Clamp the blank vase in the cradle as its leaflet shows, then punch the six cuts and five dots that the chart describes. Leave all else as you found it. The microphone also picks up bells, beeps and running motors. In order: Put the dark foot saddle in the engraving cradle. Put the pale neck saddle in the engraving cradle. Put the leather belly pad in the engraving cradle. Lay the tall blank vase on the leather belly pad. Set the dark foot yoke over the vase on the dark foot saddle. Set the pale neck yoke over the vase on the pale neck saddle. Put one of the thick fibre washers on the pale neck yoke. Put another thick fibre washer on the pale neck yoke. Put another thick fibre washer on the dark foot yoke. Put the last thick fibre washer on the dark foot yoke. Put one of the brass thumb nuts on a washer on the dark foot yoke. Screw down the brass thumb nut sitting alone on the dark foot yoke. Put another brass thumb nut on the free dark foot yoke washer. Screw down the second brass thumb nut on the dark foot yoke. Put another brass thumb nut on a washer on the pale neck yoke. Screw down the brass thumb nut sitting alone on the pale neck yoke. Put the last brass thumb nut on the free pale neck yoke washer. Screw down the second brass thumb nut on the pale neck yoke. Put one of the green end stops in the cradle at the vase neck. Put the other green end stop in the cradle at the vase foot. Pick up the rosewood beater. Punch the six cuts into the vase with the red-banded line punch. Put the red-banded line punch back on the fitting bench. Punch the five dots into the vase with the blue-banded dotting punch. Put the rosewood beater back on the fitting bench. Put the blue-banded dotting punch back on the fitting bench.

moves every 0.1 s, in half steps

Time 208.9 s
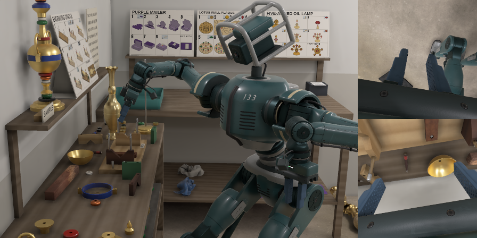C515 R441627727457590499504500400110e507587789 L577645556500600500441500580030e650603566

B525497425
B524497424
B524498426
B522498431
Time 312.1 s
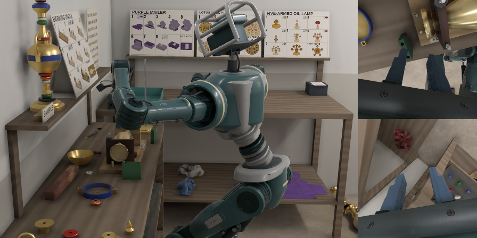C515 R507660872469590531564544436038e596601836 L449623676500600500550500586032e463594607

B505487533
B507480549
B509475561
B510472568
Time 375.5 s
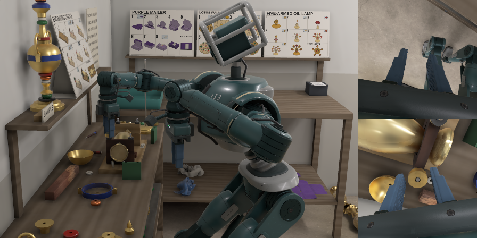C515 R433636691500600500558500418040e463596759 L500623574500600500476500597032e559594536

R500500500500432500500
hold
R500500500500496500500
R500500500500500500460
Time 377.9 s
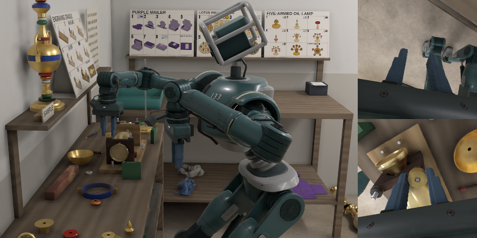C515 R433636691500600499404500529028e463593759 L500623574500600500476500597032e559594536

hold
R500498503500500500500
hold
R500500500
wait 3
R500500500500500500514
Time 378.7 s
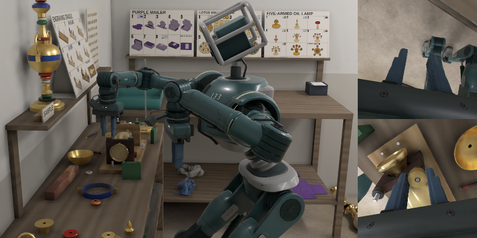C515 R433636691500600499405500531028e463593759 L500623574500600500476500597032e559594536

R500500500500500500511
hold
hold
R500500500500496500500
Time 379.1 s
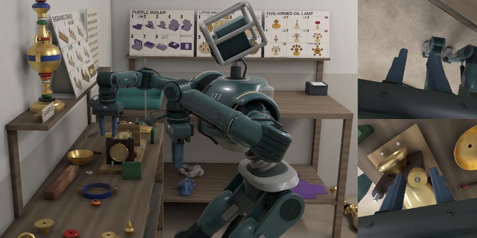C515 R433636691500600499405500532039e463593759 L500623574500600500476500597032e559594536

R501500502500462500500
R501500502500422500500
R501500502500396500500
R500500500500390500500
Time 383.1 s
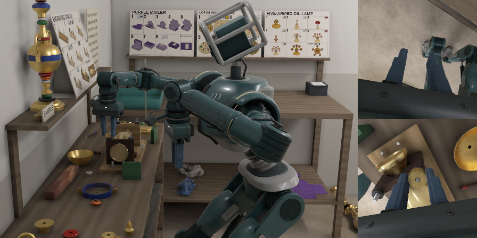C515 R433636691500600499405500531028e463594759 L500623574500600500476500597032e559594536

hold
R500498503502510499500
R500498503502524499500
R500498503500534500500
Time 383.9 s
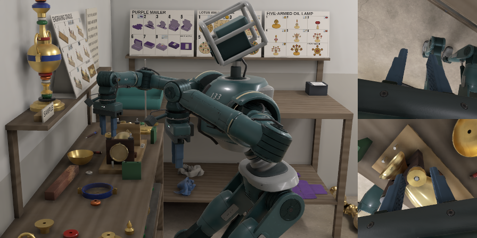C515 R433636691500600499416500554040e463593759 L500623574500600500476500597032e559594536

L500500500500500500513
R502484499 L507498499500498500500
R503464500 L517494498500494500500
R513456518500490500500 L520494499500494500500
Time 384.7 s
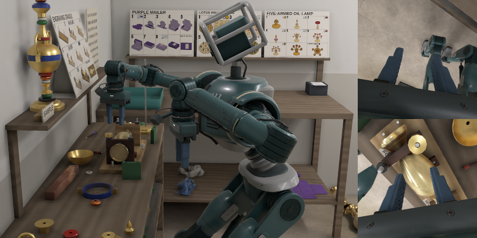C515 R440627701500600500406500535040e469591768 L503622574500600500472500596045e562595536

R548490565502462499500
R546490566500460500500 L501500502
R546490563500460497500
R546488563500462497500
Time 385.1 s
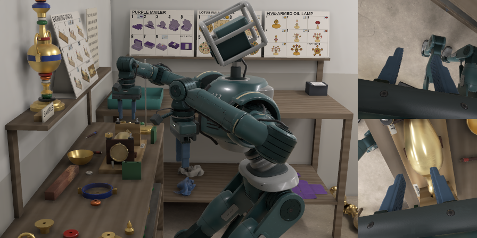C515 R450625715500600500400500507040e479592780 L503622574500600500473500596045e562595536

R546488563502462499500
R541490557500466500500
R536492548500470500500
R524494534500478500500
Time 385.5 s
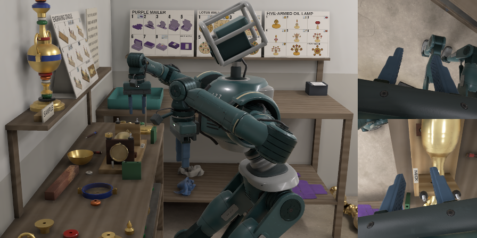C515 R459623727500600500402500482040e491594789 L503622574500600500472500596045e562595536

R515496524502486499500
R508498512
hold
R500500500500500500500
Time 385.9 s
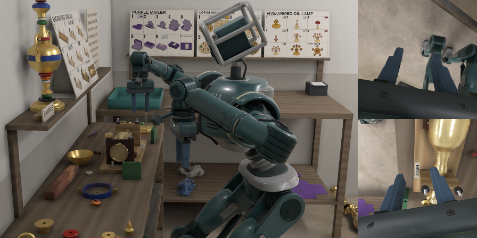C515 R461622730500600501403500476040e494595791 L503622574500600500472500596045e562595536

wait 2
B500497496
B499491489
B497483479
B496477470
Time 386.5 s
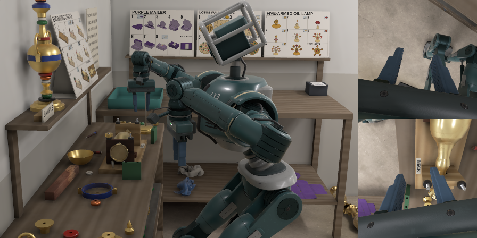C515 R462622736500600501402500479040e497595796 L500622579500600500475500597045e557595539

B495471463
B495468459
B494466457
B494466457
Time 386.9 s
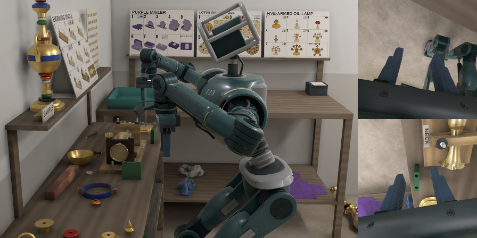C515 R470622760500600501400500490040e511595816 L489622600500600500487500599045e541595553

B494468460
B495472464
B496478470
B498484479
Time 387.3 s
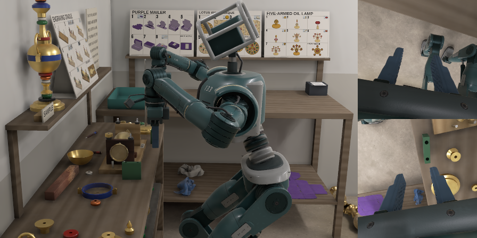C515 R479622781500600500400500501040e526595832 L481622620500600500497500600045e528595568

B499492490
B500496495
B501493491
B502485481
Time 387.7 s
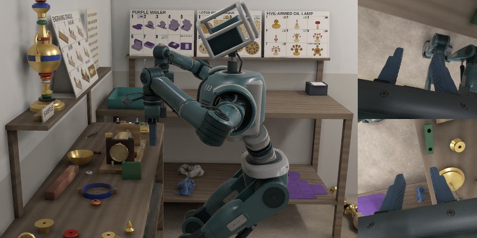C515 R481622786500600501400500504040e530595836 L479622624500600500500500600045e525595572

B503477471
B503471464
B503468459
B503466457
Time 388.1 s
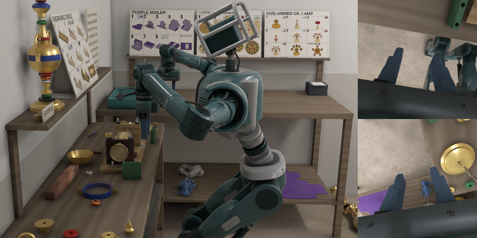C515 R489622804500600501401500513040e542595849 L471622644500600500510500600045e511595587

B503466457
B503467459
B502472464
B502478471
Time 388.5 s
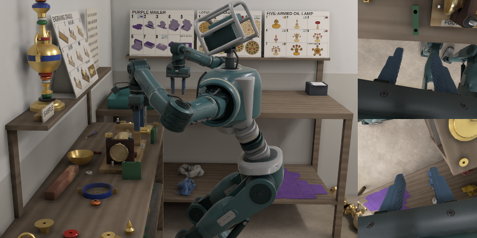C515 R501622826500600500403500525040e559595864 L464622669500600500522500598045e497595607

B501485481
B501493490
B501496494
B503492490
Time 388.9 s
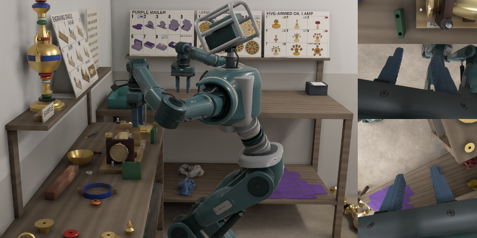C515 R506622832500600500404500529040e566595868 L463622676500600500526500597045e493595614

B506484480
B509476470
B511471462
B512467458
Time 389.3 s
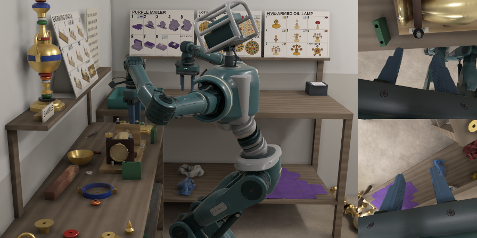C515 R513622845500600500407500536040e575595876 L458622693500600500533500594045e484595628

B512465455
B512466456
B511468459
B510473465
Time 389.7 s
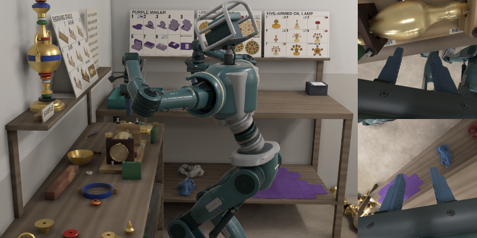C515 R527622865500600500412500548040e593595888 L454622721500600500545500590045e471595654

B508479472
B505486482
B502493491
hold
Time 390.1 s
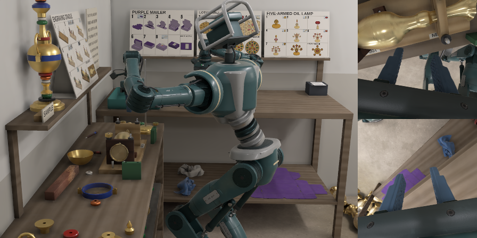C515 R535622874500600500415500553040e602595893 L453622735500600500550500587045e466595666

hold
hold
hold
hold
hold
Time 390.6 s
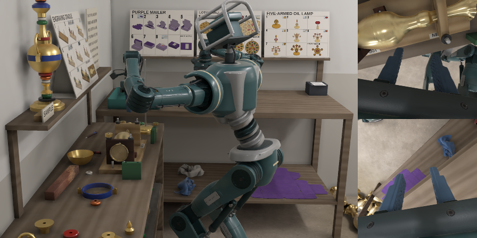C515 R535622873500600500415500553040e602595893 L453622734500600500550500587045e466595666

L494504518500494500500
L490510540500486500500
L482518565500476500500
L478522582500470500500
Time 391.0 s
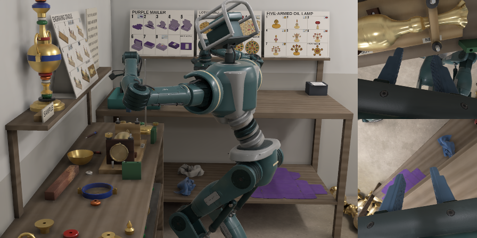C515 R535622873500600500415500553040e602595893 L451624742500600500541500591045e461593672

L474524596500466500500
L472526603501464502500
L472526609500462503500
L472528609500460503500e460488598
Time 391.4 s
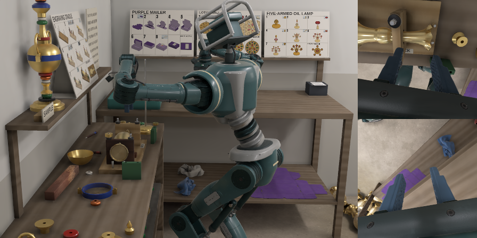C515 R535622873500600500415500553040e602595893 L445629763501600499517500599045e449592690

L472526609501460502500
L471526607501462502500
L471528607501462502500
L469528608501460502500
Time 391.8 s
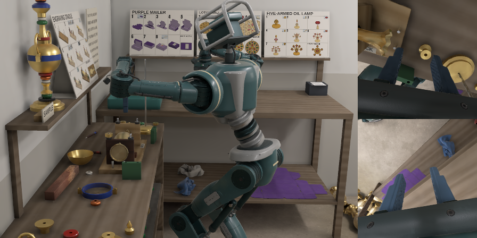C515 R535622873500600500415500553040e602595893 L440635785501600499489501599045e444591711

L471526607501462502500
L471526607501462502500
L471526607501462502500
L472526606503462503500
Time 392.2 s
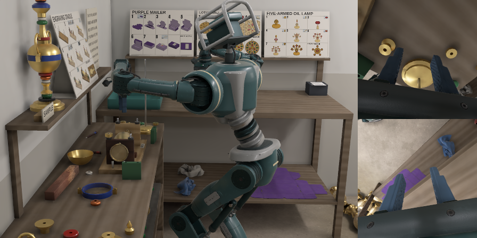C515 R535622873500600500415500553040e602595893 L434640807501600499462501592045e444593734

L478530603503462503500
L486534597501462502500
L503540580501466502500
L517542557501472502500
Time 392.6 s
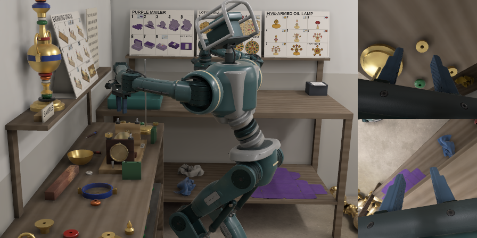C515 R535622874500600500415500553040e602595893 L431647827501600499439501579045e450596755

L520536536501480502500
L514522522501488502500
L508512512
hold
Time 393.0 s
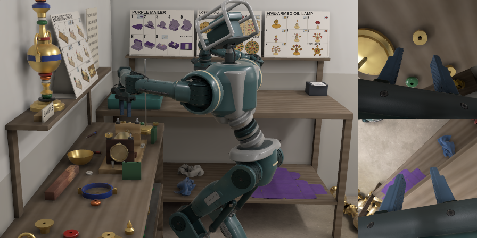C515 R535622873500600500415500553040e602595893 L435653833500600500431500572045e453599760

L500500500
hold
hold
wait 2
L500498497
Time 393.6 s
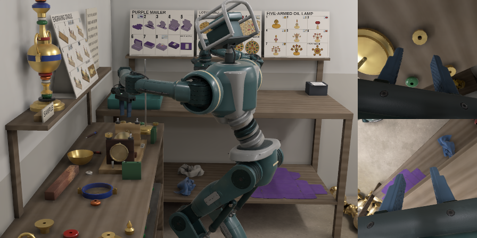C515 R535622873500600500415500553040e602595893 L435653833500600500431500573045e453599760

hold
hold
hold
L495518497
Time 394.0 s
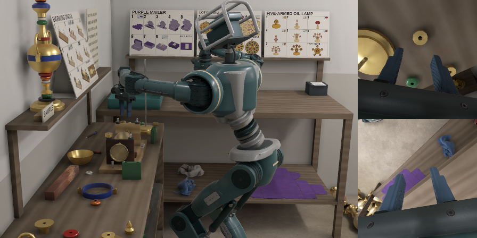C515 R535622873500600500415500553040e602595893 L435653832500600500431500573045e453598759

L489534494
L485550492
L486554493
L490554495
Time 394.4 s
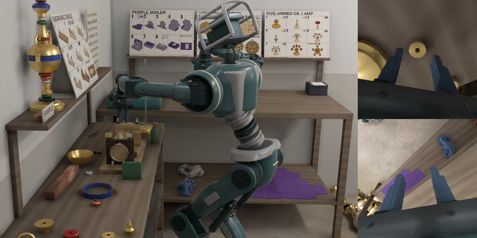C515 R535622873500600500415500553040e602595893 L432663831500600500431500573045e452603759

L496550498
L500538500
L500528500
L500514500
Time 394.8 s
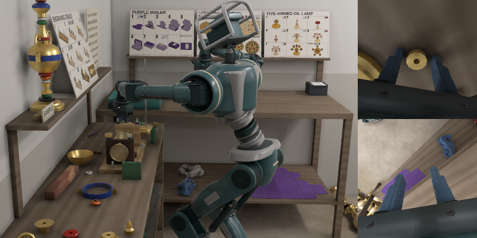C515 R535622873500600500415500553040e602595893 L431670831500600500431500573044e453607759

hold
hold
L502504499500500500460
L502504499500500500460
L500504500498500501460
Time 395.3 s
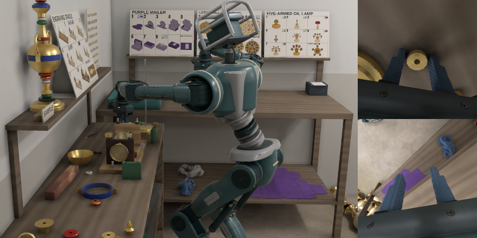C515 R535622873500600500415500553040e602595893 L432670831500600500431500573032e453607759

L498504501498500501468
hold
hold
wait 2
L500486500
